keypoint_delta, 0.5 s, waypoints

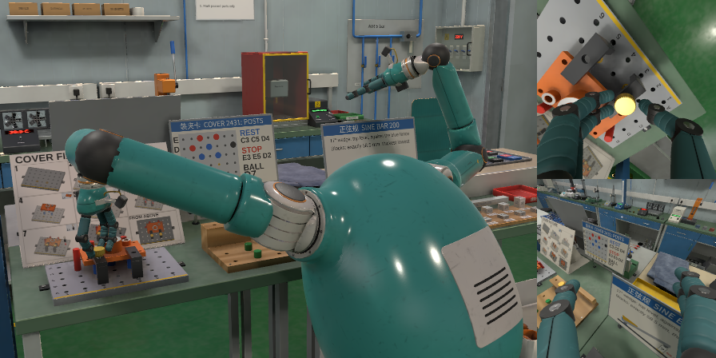R 264 143 1712, -77 42 49, 49 -11 86, 126, tips 0 -75 146, 12 74 147, -12 74 147. L -396 454 1276, 0 100 2, -34 2 -94, 33, tips 0 25 145, 12 -25 146, -12 -25 146. Base. Camera 547, 0 23 97, 100 1 0

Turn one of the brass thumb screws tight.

R500500500 L502500499516500522481500480t500490498i500509498m500509498 B500500500
